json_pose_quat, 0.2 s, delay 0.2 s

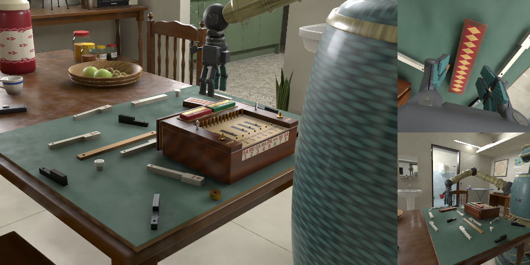R 817 -423 90, 1 0 -100, 22 -98 0, 70. Base. Camera -169 682 508, 64 -68 -36, -72 -70 3
{"arm": {"position": [0.817, -0.423, 0.090], "rotation": [0.001, -0.994, -0.109, -0.005], "gripper": 0.070}, "base": [0.000, 0.000, 0.000]}

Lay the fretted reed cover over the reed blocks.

{"arm": {"position": [0.815, -0.424, 0.051], "rotation": [0.000, -0.993, -0.122, 0.000]}}
